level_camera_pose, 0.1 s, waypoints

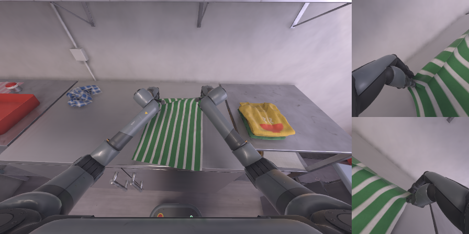R 178 494 601, 0 94 34, -1 -34 94, 0, tips 14 43 123, 24 50 125, 6 53 127, -13 47 121. L -124 495 589, 2 94 34, -8 34 -94, 0, tips 16 -39 125, 24 -54 126, 6 -53 127, -13 -48 121. Base. Head 0 49. Camera 554, 0 75 66, 100 0 0
R544624400500594534499466594000t500500500i500500500m500500500r500500500 L469624397502594534492534406000t500500500i500500500m500500500r500500500 B500500500 E500500

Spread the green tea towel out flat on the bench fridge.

R543626403500594535499465594000t508534481i498478489m500486493r499500500 L468626398501594535492535407000t506458479i498524489m500515492r500499500 B501500500 E499500
